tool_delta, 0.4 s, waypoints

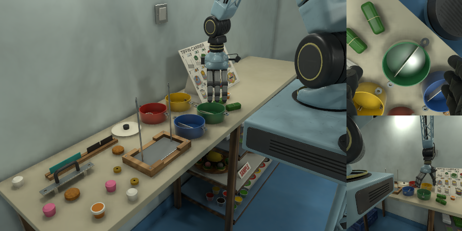R 171 453 1143, 0 100 0, -6 0 -100, 148, tips 0 -87 176, 30 84 178, 0 84 178, -30 85 178. Base. Camera 592, -2 45 89, 100 4 0

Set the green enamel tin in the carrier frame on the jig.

R481506565500500496501t500500500i500500500m500500500r500500500 B500500500
